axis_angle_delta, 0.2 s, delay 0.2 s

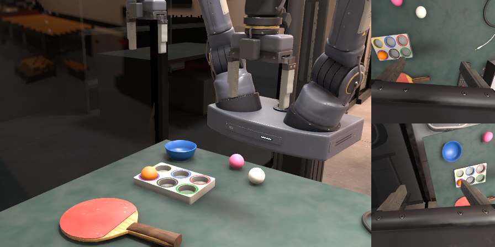R 458 -161 312, 0 0 -100, -6 100 0, 110. L 493 232 249, 0 0 -100, 0 100 0, 110. Camera 1083 635 418, -66 -68 -31, -72 70 1

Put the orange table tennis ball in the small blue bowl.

right position: 2.3 2.8 -3.5; rotation: 0.00 -0.02 1.00 14.4; gripper: 9.7
left position: 0.0 0.0 0.0; rotation: 0.00 -0.99 -0.10 0.1
